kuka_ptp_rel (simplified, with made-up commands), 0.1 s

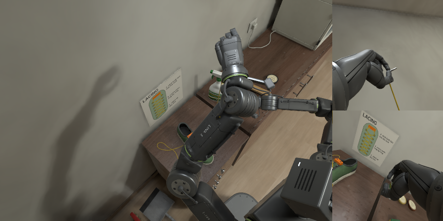R joints 56 73 -62 122 50 -44 53, 527 -237 252, 23 25 -94, 95 15 28, 6, tips 14 26 90, 15 53 91, 5 36 62, -8 33 55, -18 33 50. L joints 120 10 -48 78 47 -62 57, 497 -76 844, 65 -63 -43, -49 8 -87, 0, tips 15 -32 91, 16 -43 92, 5 -37 57, -8 -34 51, -18 -34 45. Torso joints 780. Base. Camera 193 322 1295, 46 -22 -86, -59 -80 -10

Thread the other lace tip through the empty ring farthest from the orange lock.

R: GRIP(6.7)
